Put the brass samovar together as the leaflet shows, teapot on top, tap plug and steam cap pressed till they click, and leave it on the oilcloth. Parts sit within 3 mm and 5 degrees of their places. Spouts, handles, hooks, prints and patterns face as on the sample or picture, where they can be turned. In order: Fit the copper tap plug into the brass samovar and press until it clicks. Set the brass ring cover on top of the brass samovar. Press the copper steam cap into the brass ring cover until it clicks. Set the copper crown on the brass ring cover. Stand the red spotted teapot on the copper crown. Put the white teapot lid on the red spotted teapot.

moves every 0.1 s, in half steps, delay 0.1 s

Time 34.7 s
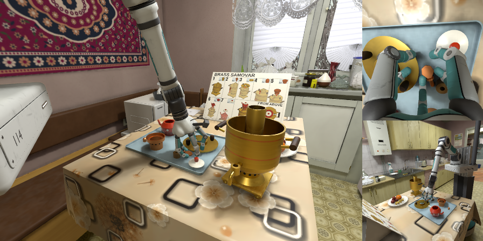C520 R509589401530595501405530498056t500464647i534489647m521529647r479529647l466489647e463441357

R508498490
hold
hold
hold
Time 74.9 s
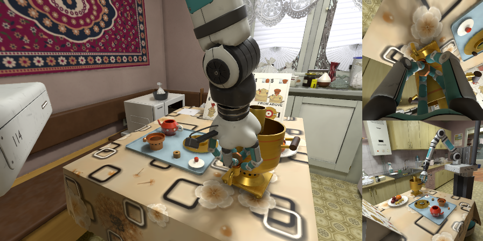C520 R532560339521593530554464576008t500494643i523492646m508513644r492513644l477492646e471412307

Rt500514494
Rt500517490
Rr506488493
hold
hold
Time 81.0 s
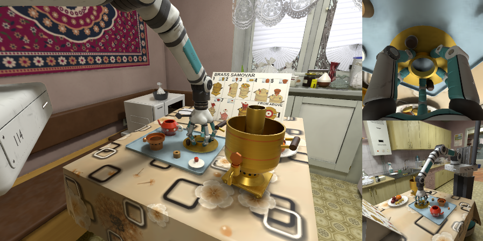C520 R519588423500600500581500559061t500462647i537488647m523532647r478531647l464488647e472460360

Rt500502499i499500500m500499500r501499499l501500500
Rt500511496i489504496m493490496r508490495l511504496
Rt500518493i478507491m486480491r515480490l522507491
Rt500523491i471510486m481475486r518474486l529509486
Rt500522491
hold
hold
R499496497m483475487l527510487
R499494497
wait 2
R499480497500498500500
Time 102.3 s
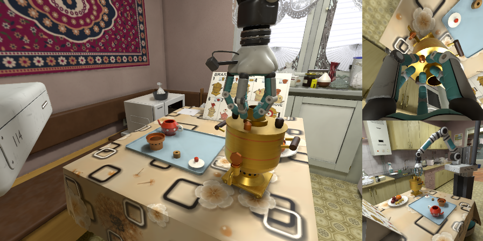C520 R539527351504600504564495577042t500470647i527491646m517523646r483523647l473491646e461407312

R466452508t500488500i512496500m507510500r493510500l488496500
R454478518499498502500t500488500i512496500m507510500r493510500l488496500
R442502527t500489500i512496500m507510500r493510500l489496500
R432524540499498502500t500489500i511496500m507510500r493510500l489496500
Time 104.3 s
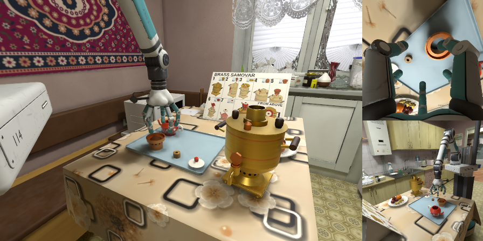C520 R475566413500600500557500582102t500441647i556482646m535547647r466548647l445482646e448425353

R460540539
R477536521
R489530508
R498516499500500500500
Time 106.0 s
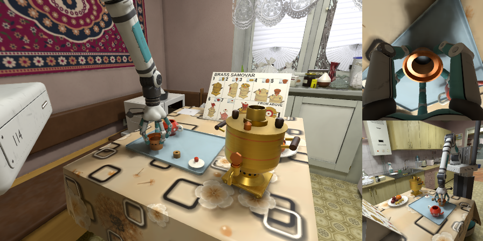C520 R469582420500600500557500582080t500453647i545485647m528539647r472539647l454485647e448437362

Rt500509497i488504497m492490497r507489497l513504497
Rt500518494i477507492m485480492r515479492l525508492
Rt500524492i469510488m481473488r520473488l532510488
Ri471509489
Rt500522493m482475489
Rr518474489
Rm481475489
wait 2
R502482497
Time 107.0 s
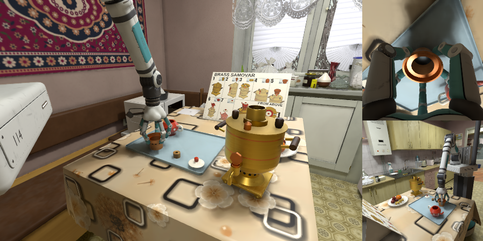C520 R469582420500600500557500582076t500455646i543486646m527537646r473538646l456486646e448437362

R507466492
R521456482
R537450470500498500500
R553442458500496500500
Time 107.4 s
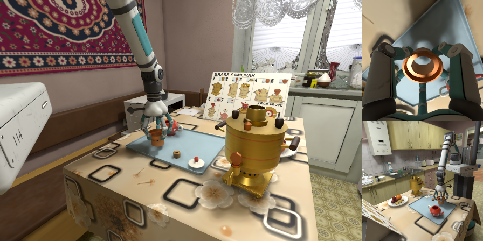C520 R473574416500600501556500583076t500455646i543486646m527537646r473538646l456486646e449431357

R564436451500496500500
R569432447500496500500
R570430448498496499500
R569428449498496499500
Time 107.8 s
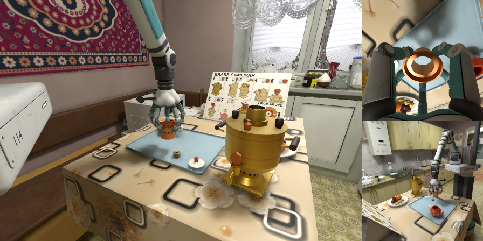C520 R488560406500600501554500584076t500455646i543486646m527537646r473538646l456486646e453422346

R568424451500496500500
R566422452500496500500
R566422452498494499500
R567424453498494499500
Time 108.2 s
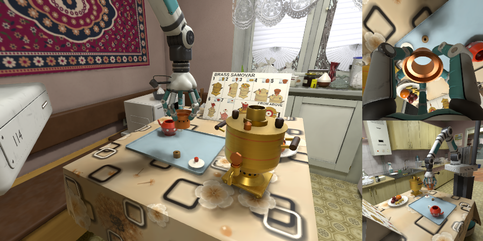C520 R503544396500600500551500586076t500455646i543486646m527537646r473538646l456486646e455414335

R567424453498496499500
R567424453500496500500
R568424451500496500500
R569428449500496500500m481476489r517473489
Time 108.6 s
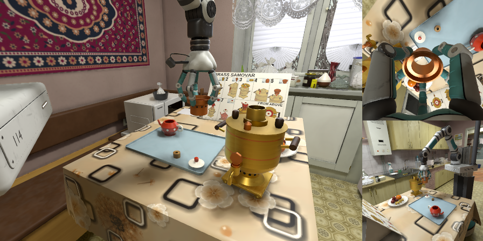C520 R517528386500600500548500588076t500455646i543486646m527537646r473538646l456486646e456410326

R573432447498494499500
R577440444
R578448442500496500500
R580462439500496500500
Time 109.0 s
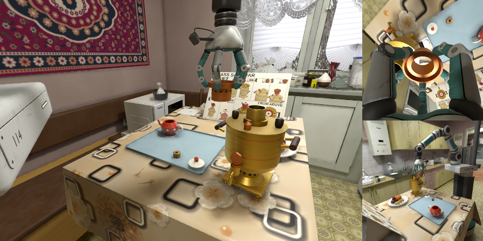C520 R534516375500600500545500590076t500455646i543486646m527537646r473538646l456486646e460409320

R578474438
R567492446498498499500
R554508457
R533520473501498498500
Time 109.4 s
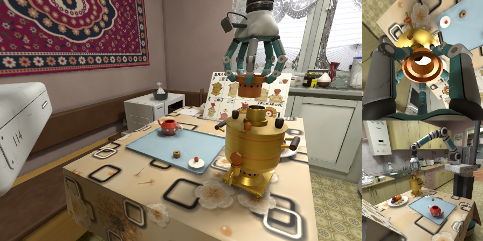C520 R549514364500600499543501590076t500455646i543486646m527537646r473538646l456486646e467412318

R515524485
R503514495
hold
hold
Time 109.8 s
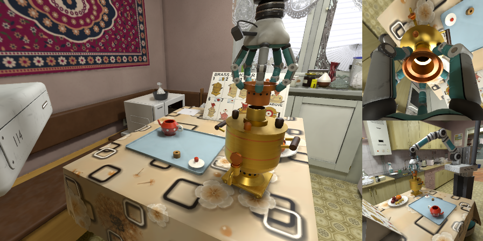C520 R551517362500600500542500591076t500455646i543486646m527537646r473538646l456486646e468413318

R499502497
R499506497499498502500
R499514497
R499518497
R499520497
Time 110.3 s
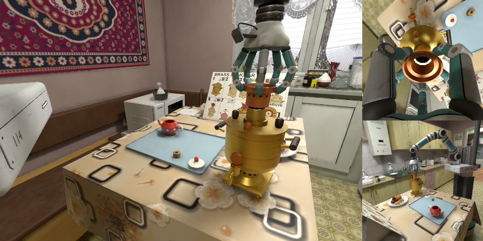C520 R551520362499600499542501591076t500455646i543486646m527537646r473538646l456486646e470415318

R499518497
R499518497
R497518496
R497516496
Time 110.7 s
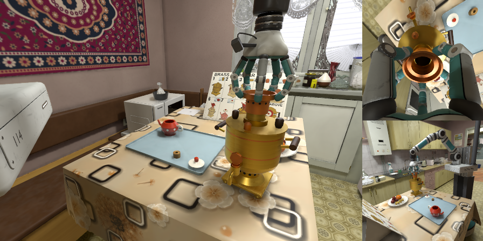C520 R551525362499600499542501591076t500455646i543486646m527537646r473538646l456486646e471416319

R499514497
R499510497
R499508497
hold
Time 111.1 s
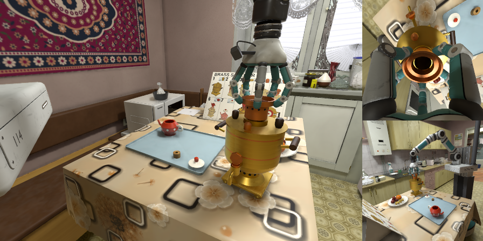C520 R551528362499600499542501591076t500455646i543486646m527537646r473538646l456486646e472417320

Ri471508490m482475489r518474488l530510488
hold
hold
hold
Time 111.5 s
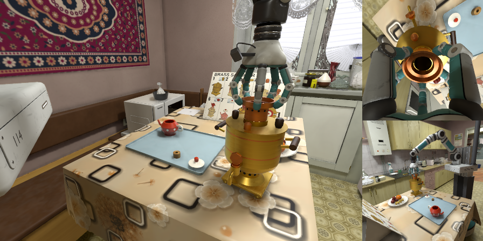C520 R551529362500600499542501591076t500455646i543485646m527537646r473538646l456486646e472417320

hold
R499500497
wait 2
R498502499t500517495i478507493m486481493r513480492l523508492
Rt500506499i492502499m495493499r505493499l508503499
Rt500499500i500500501m500500501r500500501l500500501
Ri501500500m500501500r500501500l499500500
hold
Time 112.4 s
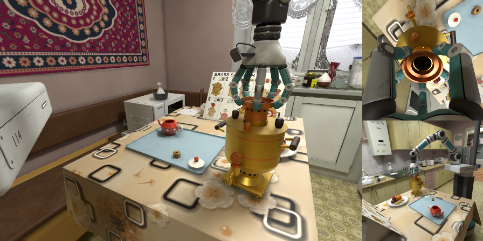C520 R551529362500600499542501591079t500453646i545485647m528538647r472539647l454485647e472417320

Rt500500499i500500499m500501499r500500499l500500499
Rt500497500i502499500m502502500r498502500l498499500
Rt500492500i507498500m504506500r495505500l494498500
Rt500490500i510497500m506508500r493508500l490496500
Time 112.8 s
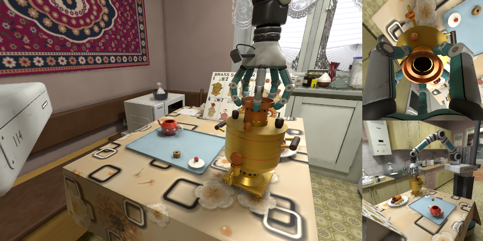C520 R551529362499600499542501591083t500451646i546484646m529540646r471540646l453485646e472417320

Rt500492500m505507500l492497500
Rr497504500
Rt500500501i501500500m500501500r500500501l499500500
R499482497t500497500i503499500m502503500r499502500l497499500
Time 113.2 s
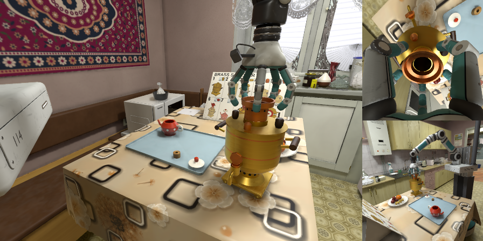C520 R551529362499600499542501591101t500442646i555482646m534547646r465547646l445482646e472417320

R499462497t500496500i505499500m502504500r498503500l496499500
R491450509
R481448522500502500500
R466458545
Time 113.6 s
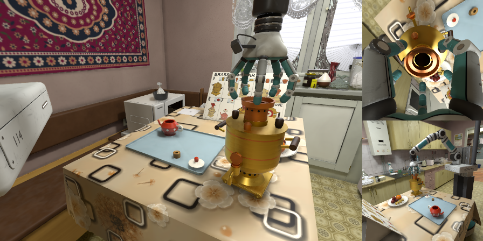C520 R550521364500600499542501591107t500438646i559481646m536550646r464550646l441481646e469414319

R454468566500502500500
R442484580500502500500
R436500586
R436516586502502501500
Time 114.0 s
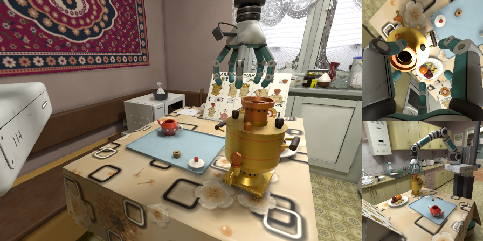C520 R539516379500600499543501590108t500438646i559481646m536551646r464550646l441481646e464413325

R437528584502504501500
R439536581
R438542578500502500500
R439548576501504498500
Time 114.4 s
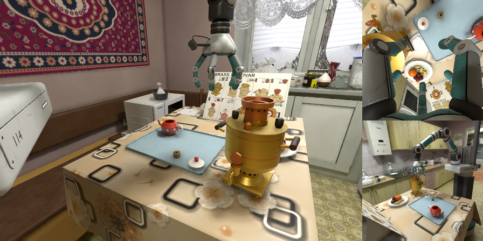C520 R526523397500600499545501589108t500438646i559481646m536551646r464550646l441481646e461417334

R440552574503504499500
R443554574
R444554572502502501500
R444556572502504501500
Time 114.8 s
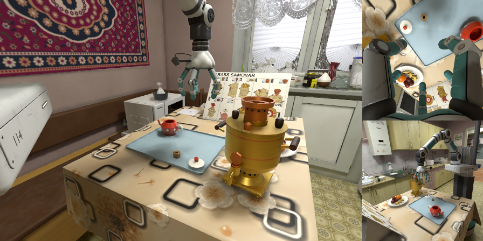C520 R514535414500600499547501588108t500438646i559481646m536551646r464550646l441481646e460423344

R444558572
R442558571501504498500
R442558571
R444556572502502501500
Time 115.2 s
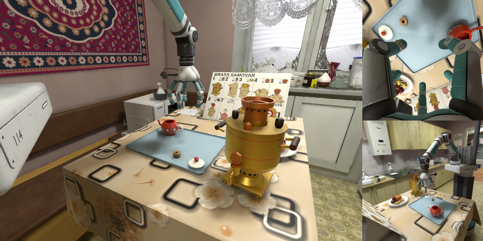C520 R501548430500600499550501587108t500438646i559481646m536551646r464550646l441481646e457434356

R446556573502502501500
R447554571
R445554570503502499500
R452548562
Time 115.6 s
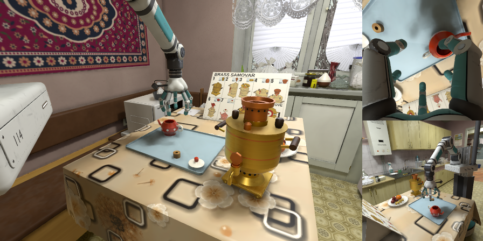C520 R490560446500600499551501586108t500438646i559481646m536551646r464550646l441481646e453448367

R460542551502502501500
R475536532
R488532514
R496518503
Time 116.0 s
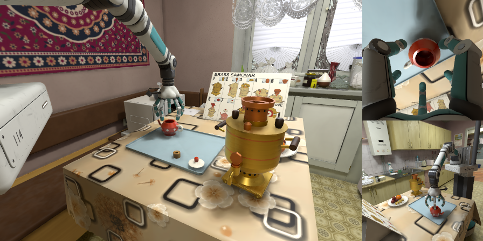C520 R483570456500600500552501585108t500438646i559481646m536551646r464550646l441481646e451459372

R499506497
R499498497501500498500
hold
hold
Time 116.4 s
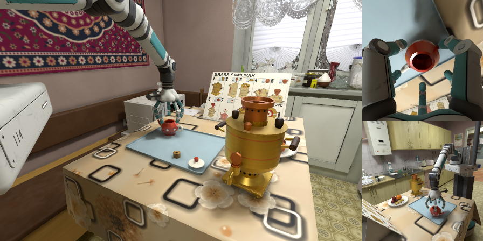C520 R482571456500600500552500585108t500438646i559481646m536551646r464550646l441481646e451460372

R500512496500502500500t500502500i498500500m499498500r501499500l502500500
R500528496500504500500t500505500i495502500m497496500r503496500l505501500
R498540495500504500500t500505500m497495500
R499540497t500505500i494502500m497495500r503496500l505502500
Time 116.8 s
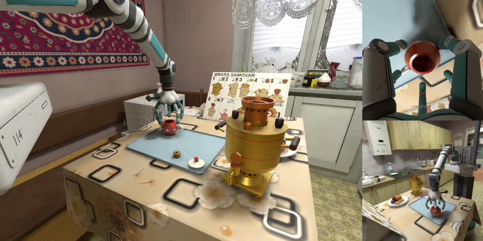C520 R483576456500600500553500584103t500441646i557482646m535548646r465548646l444481646e451463373

R499534497t500505500i495501500m497495500r503496500l505502500
R499526497t500505500i495501500m497496500r503496500l505502500
R499512497t500505500i495501500m497496500r503496500l505502500
Rt500499500i495502500m497496500r503496500l505501500
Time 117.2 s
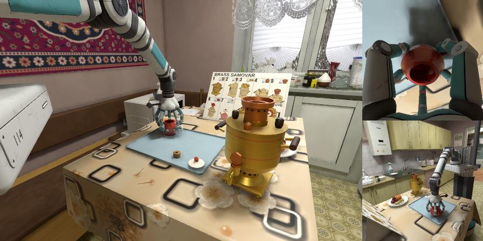C520 R482583456500600500554500584092t500446646i551483646m531543646r468544646l449484646e452468374

Rt500499500m500500501r500500501l505501500
Rt500505500i495502500m497495500r504495500l505502500
Rt500515498i483506497m489485497r511485497l517506497
Rt500522495i471509492m482475491r518475491l529509491
Rt500523493i469510489m480473489r520473489l532510489
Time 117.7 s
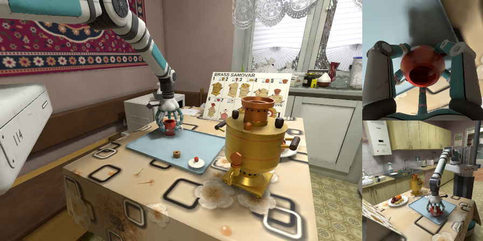C520 R482583456500600500554500584087t500449647i548485646m530542647r469542647l452485646e452468374

Rt500523494i469510490
R499494497
R500482496t500522494i469509490r520474490
R502468492
R513452480
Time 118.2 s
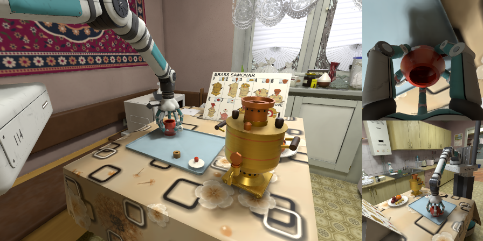C520 R483582456500600500554500584087t500449646i548485646m530541646r469541646l452485646e452465373

R525444463500502500500
R537436450
R542432441500502500500
R546428434
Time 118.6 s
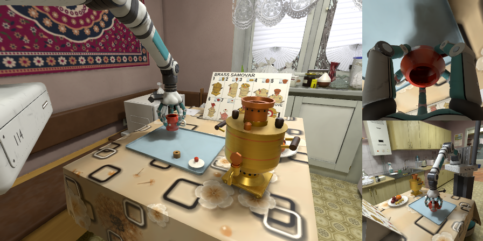C520 R489570448500600500555500584087t500449646i548485646m530541646r469541646l452485646e455450367

R547428432499502502500
R547428432499504502500
R550428431
R548426430500502500500
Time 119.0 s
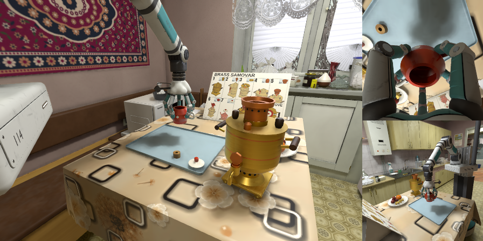C520 R499556434499600500557500582087t500449646i548485646m530541646r469541646l452485646e458436357

R548426430500502500500
R547428432500504500500
R549428433
R550428431498504499500
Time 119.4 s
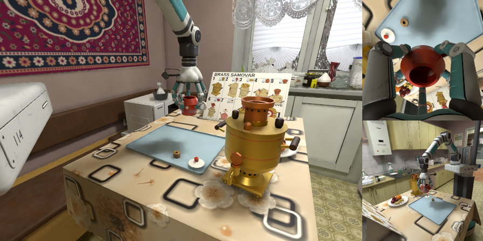C520 R509541419499600501558500581087t500449646i548485646m530541646r469541646l452485646e460425345

R549430429
R549432429500502500500i469508490m480474490r521475490
R550432430500504500500
R551434428
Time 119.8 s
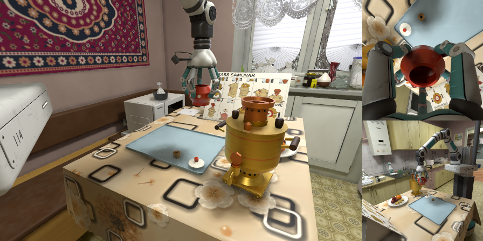C520 R520527405500600501560500580087t500449646i548485646m530541646r470541646l452485646e460417335

R551438425
R553442422500502500500
R555448421500504500500
R557456417
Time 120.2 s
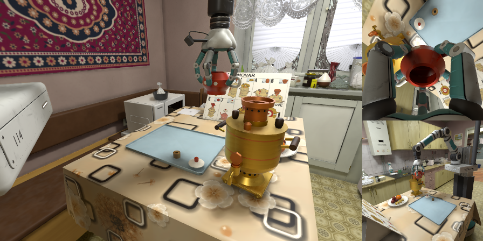C520 R532515389499600501561500579087t500449646i548485646m530541646r470541646l452485646e461412326

R557462417498502499500
R556474416498502499500
R554486420500502500500
R546500429500502500500
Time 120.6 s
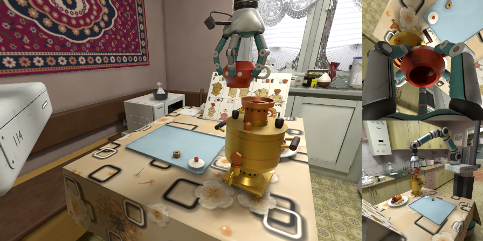C520 R544509372500600500563500578087t500449646i548485646m530541646r470541646l452485646e464411319

R536512444500502500500
R521522466
R509524484
R500514496
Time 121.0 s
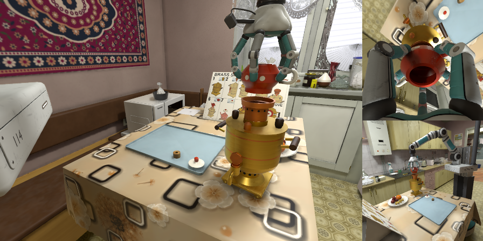C520 R551513362499600500564500577087t500449646i548485646m530541646r470541646l452485646e468413317

hold
hold
Rm479475490l531509490
R499498497
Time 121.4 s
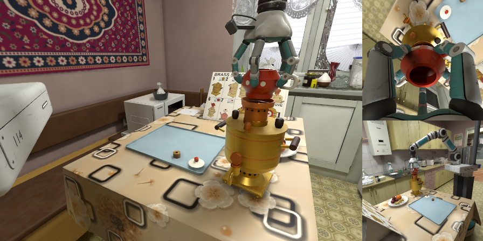C520 R551514362499600500564500577087t500449646i548485646m530541646r470541646l452485646e468413317

R499500497499502497500
R499504497
R498506499
R498510499
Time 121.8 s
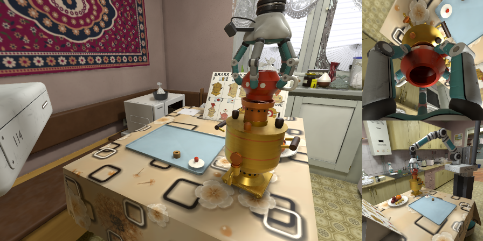C520 R551515362500600500564500577087t500449646i548485646m530541646r470541646l452485646e468413317

R499510497
R499510497
R499508497
R499506497
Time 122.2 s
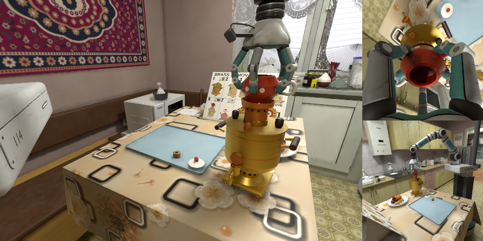C520 R551518362500600500564500577087t500449646i548485646m530541646r470541646l452485646e469414318

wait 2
R497500496t500517496i476507494m484481494r516481494l524507494
Rt500506499i492502499m494493499r506493499l508502499
Rt500499500i500500501m500500501r500500501l500500501
R499502497i501500500m500501500r500501500l499500500
hold
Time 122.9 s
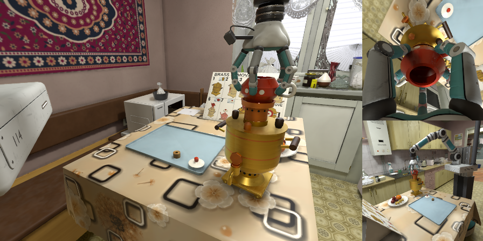C520 R551519362501600500564500577090t500447646i549484647m531543647r469543647l451484647e469414318

Rt500499500m500500499r500500499l500500499
Rt500497500i502499500m501502500r499502500l498499500
Rt500493500i507497500m504505500r496505500l493497500
Rt500491500i511496500m506508500r494508500l489496500
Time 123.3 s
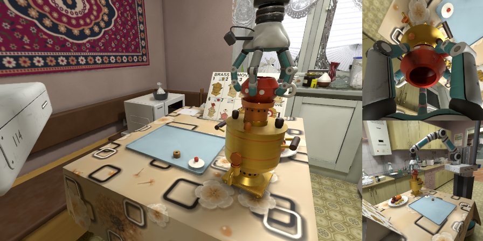C520 R551519362500600500564500577094t500445646i551484646m532544647r468544647l449484646e469414318

Rt500494500i508497500m504506500r496506500l492497500
Rm502503500r498503500l496499500
R498488499t500505500i495501500m497496500r503496500l505502500
R498468499t500509500i491503500m495493500r505493500l509503500
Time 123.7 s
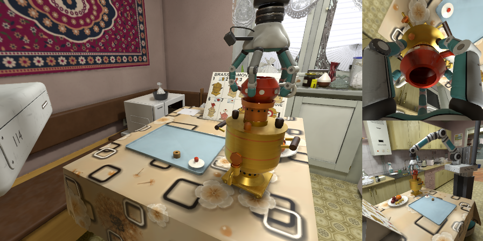C520 R551519362500600500564500577109t500438646i560481647m537550647r463550647l441481647e469414318

R498450499t500511500i489504500m493490500r507491500l511504500
R497440498t500511500i489504500m493490500r507490500l511504500
R489438503t500511500i489504500m493490500r507490500l511504500
R476444514t500511500i488503500m493491500r507490500l512504500
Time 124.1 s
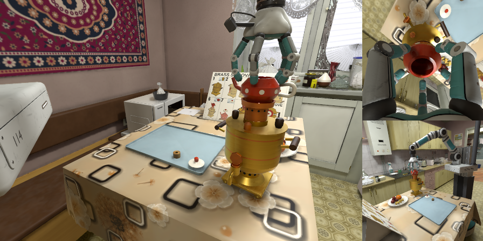C520 R551509362501600500564500577083t500451647i548485647m529540647r471540647l453485647e465411316

R457454529501500498500t500511500i488503500m493491500r507490500l512503500
R436470542t500511500i489504500m493490500r507491500l512503500
R420486549503502499500t500511500i489504500m493490500r507491500l511503500
R415504551504502497500t500511500i489504500m493490500r507490500l511504500
